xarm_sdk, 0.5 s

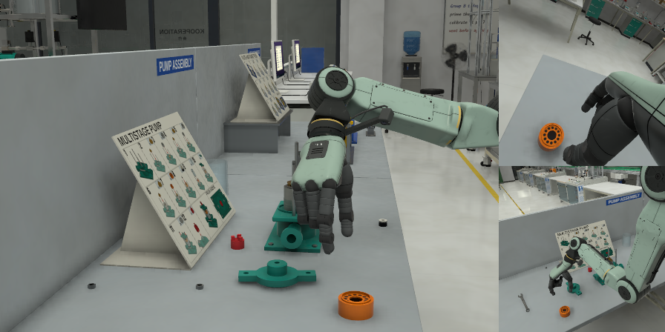R 477 214 130, -17 4 -98, 29 96 -1, 46, tips 19 12 149, 19 101 150, 8 52 90, -13 48 80. Base. Camera 432 1219 448, 18 -96 -20, -98 -18 -1
arm.set_servo_cartesian([476.7, 214.2, 129.8, -179.4, -10.3, 162.8])
arm.set_gripper_position(336)
arm.move_thumb(19.1, 11.8, 148.8)
arm.move_index(19.3, 100.6, 149.8)
arm.move_middle(8.2, 52.3, 89.6)
arm.move_ring(-13.4, 48.1, 79.8)
base.move(0.0, 0.0, 0.0)

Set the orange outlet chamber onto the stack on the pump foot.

arm.set_servo_cartesian([475.4, 217.8, 72.0, -179.5, -9.6, 165.4])
arm.set_gripper_position(338)
arm.move_thumb(19.2, 11.5, 148.8)
arm.move_index(19.3, 100.7, 149.9)
arm.move_middle(8.1, 52.5, 89.1)
arm.move_ring(-13.4, 48.0, 79.2)
base.move(0.1, 0.0, 0.0)
